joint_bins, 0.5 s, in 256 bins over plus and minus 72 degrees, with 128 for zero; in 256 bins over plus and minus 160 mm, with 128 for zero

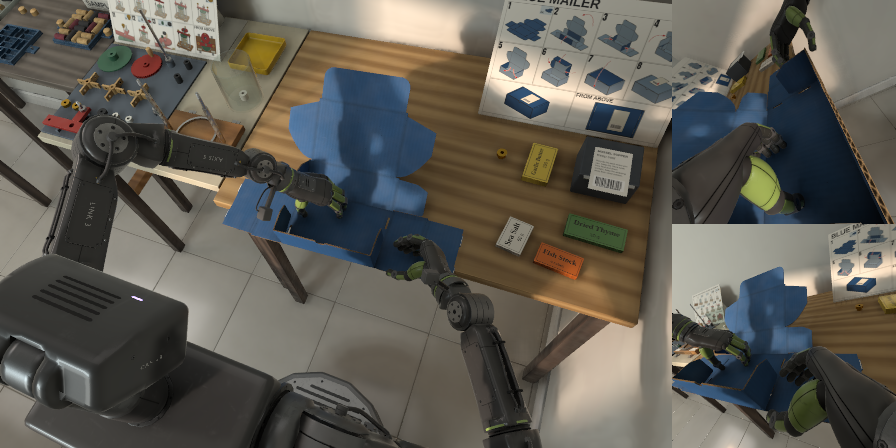R joints 9 57 -26 111 87 -31 30, 442 -169 936, -3 82 -57, 100 4 1, 50, tips 15 14 125, 21 80 126, 4 79 125, -12 80 122, -28 82 109. L joints 105 18 -141 86 -28 14 125, 516 46 898, 5 2 -100, -33 95 1, 70, tips 15 -5 125, 21 -89 126, 4 -90 125, -13 -89 121, -28 -91 109. Torso joints 467. Base. Camera 50 -325 1866, 40 29 -87, 37 -92 -14

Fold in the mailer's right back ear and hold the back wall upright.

154 106 129 84 146 111 88 134 128 128 128 128 128 128 128 128 128 128 128 128 128 128 128 128 128 128 128 128 128 128 194 128 128 128 128 128 128 128 128 128 128 128 128 128 128 128 128 128 128 128
